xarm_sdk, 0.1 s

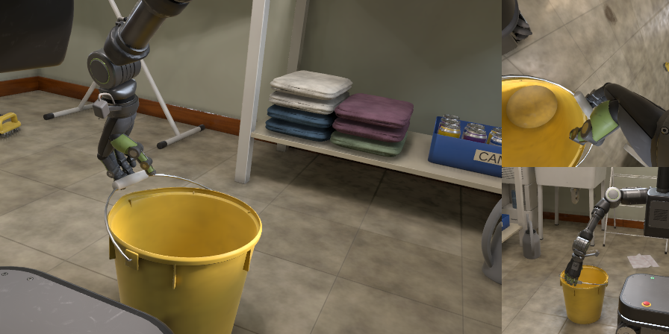R 455 105 314, 25 -57 -78, 8 82 -57, 58, tips 16 13 114, 25 87 113, 6 87 114, -11 87 112, -28 84 97. Camera -225 -384 661, 88 33 -35, 39 -91 11
arm.set_servo_cartesian([455.3, 104.9, 313.7, -143.7, 14.6, -175.3])
arm.set_gripper_position(594)
arm.move_thumb(16.3, 12.7, 113.5)
arm.move_index(24.8, 87.5, 112.9)
arm.move_middle(6.4, 87.0, 114.3)
arm.move_ring(-11.4, 87.5, 111.6)
arm.move_little(-27.6, 84.0, 96.7)

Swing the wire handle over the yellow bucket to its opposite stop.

arm.set_servo_cartesian([456.7, 112.8, 285.4, -143.7, 14.6, -175.2])
arm.set_gripper_position(592)
arm.move_thumb(16.3, 13.2, 113.5)
arm.move_index(24.9, 86.5, 112.9)
arm.move_middle(6.3, 87.0, 114.3)
arm.move_ring(-11.4, 86.9, 111.4)
arm.move_little(-27.9, 86.9, 95.9)
